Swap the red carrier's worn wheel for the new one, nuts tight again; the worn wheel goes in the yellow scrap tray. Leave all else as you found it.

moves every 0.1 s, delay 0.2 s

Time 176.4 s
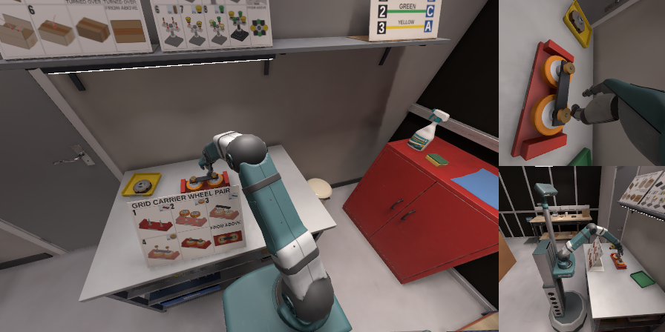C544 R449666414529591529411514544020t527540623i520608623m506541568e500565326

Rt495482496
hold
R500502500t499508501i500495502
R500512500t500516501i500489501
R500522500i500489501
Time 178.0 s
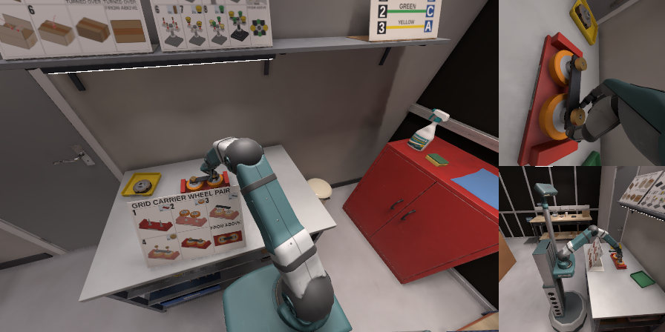C544 R449676414529591529411514544028t516517624i515576625m506543573e498570329

Ri501489498m500500497
Rt500512498i501488498m500500497
Rt500513497i502486496m500500497
R500500500498501500500t500514497m500500497
R500500501496506502500i502486496m500500497
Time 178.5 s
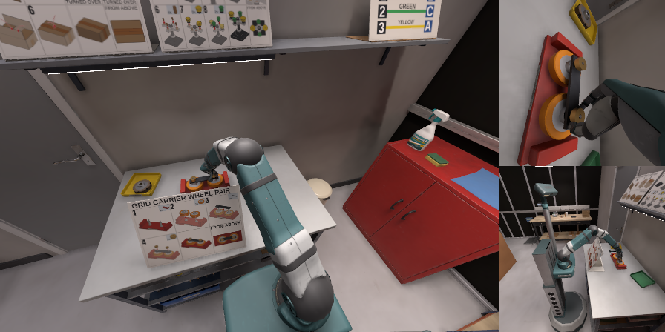C544 R449676414529591530411514544015t516525624i515568625m506543568e498570329

R500500501494510504500
R500500501493511504500m500501498
R500500502493512504500t501512497i502487497m500501498
R500500502493512504500t501507499i501492499
R500500502493513505500t501505499i501495499m500501499
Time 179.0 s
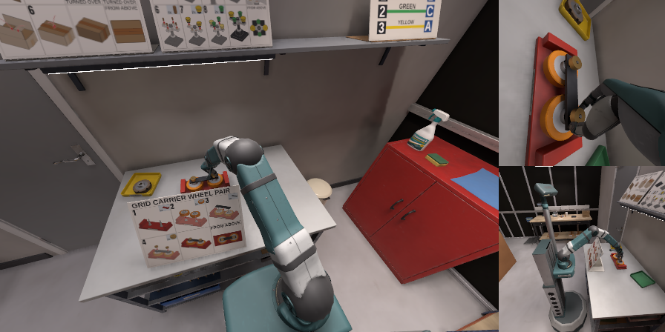C544 R449676414527594519417514553015t515526624i515567625m506544564e498571330

R501500502494514505500t502506499
R502500502494514506500
R502500502495515506500
R502500502495515506500m500500501
R502500502495515506500
